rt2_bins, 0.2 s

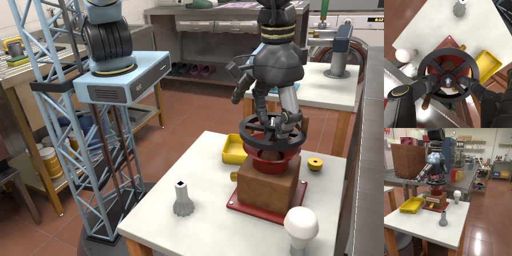R 618 -278 1043, 1 0 -100, -57 82 -1, 47, tips 0 -36 176, 30 124 157, 0 34 178, -30 122 159. Camera 647 -838 1357, -31 81 -50, 95 31 -8

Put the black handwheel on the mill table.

0 128 128 128 128 128 128 191 128 133 128 128 128 128 128 123 128 128 128 128
